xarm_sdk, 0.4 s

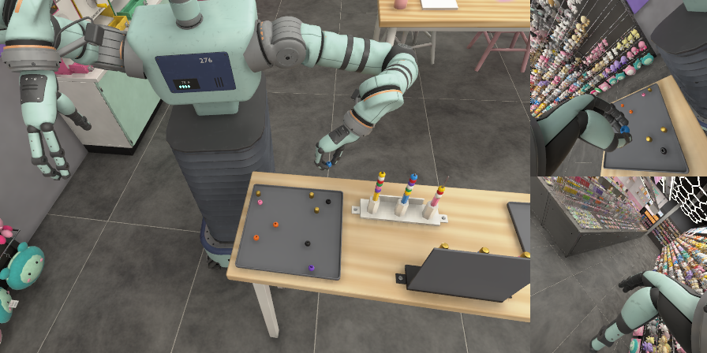R 527 -84 1250, 0 0 -100, 100 0 0, 81, tips 13 -10 103, 18 89 104, 3 90 105. L 343 332 975, 0 -1 -100, -37 93 -1, 9, tips 12 -27 104, 20 -50 105, 5 -48 105. Base. Camera 866 248 1592, -62 -9 -78, -3 100 -9
right.set_servo_cartesian([527.3, -83.8, 1250.4, -179.9, -0.2, 90.0])
right.set_gripper_position(850)
right.move_thumb(12.6, -10.3, 103.3)
right.move_index(17.8, 89.0, 104.3)
right.move_middle(3.4, 89.6, 105.3)
left.set_servo_cartesian([343.1, 331.7, 974.7, -179.6, -0.1, -158.1])
left.set_gripper_position(99)
left.move_thumb(12.4, -27.0, 104.1)
left.move_index(20.4, -49.5, 105.5)
left.move_middle(5.3, -48.4, 105.1)
base.move(0.0, 0.0, 0.0)

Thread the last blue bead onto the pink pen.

right.set_servo_cartesian([527.2, -84.0, 1250.5, -180.0, -0.1, 90.0])
left.set_servo_cartesian([350.9, 370.7, 992.5, -179.7, 0.1, -140.2])
left.set_gripper_position(81)
left.move_thumb(12.4, -27.6, 104.5)
left.move_index(20.4, -49.3, 105.4)
left.move_middle(5.3, -47.1, 105.6)
